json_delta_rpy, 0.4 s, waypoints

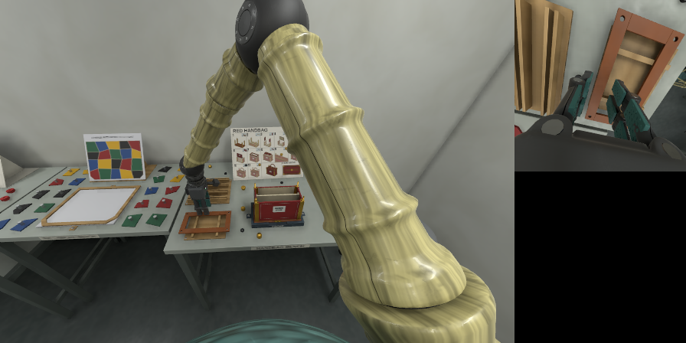R 700 72 63, 0 0 -100, -98 21 0, 36. Base. Camera 135 -23 649, 78 -21 -59, -26 -97 0

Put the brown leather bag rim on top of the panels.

{"arm": {"position": {"x": -0.3, "y": 1.9, "z": -27.3}}, "base": {"forward": 0.1, "left": 0.0, "turn_left": 0.0}}
